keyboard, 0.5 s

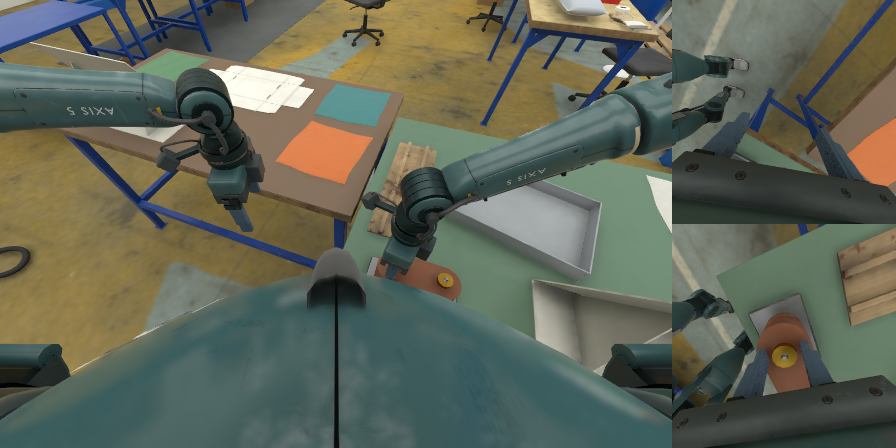R 122 473 233, 0 100 0, 48 0 88, 42. L -166 385 313, 0 100 0, -4 0 100, 86. Base. Head 0 55. Camera 1419, 0 82 57, 100 0 0

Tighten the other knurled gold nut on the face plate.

R> x42
